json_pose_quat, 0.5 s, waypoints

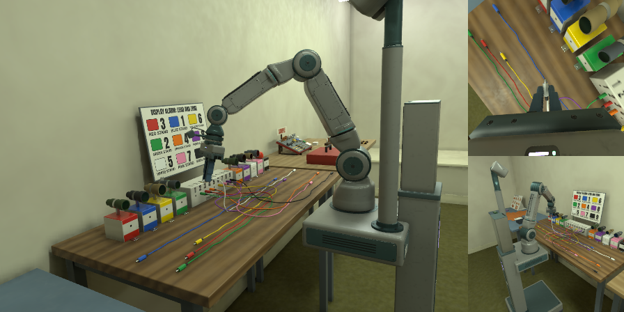R 494 292 158, 11 24 -97, 89 -46 -1, 11. Base. Camera -228 1177 440, 55 -81 -18, -83 -55 -5
{"arm": {"position": [0.494, 0.292, 0.158], "rotation": [0.072, -0.847, -0.515, -0.111], "gripper": 0.011}, "base": [0.000, 0.000, 0.000]}

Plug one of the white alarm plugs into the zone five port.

{"arm": {"position": [0.531, 0.147, 0.144], "rotation": [0.032, -0.963, -0.237, -0.123], "gripper": 0.000}}
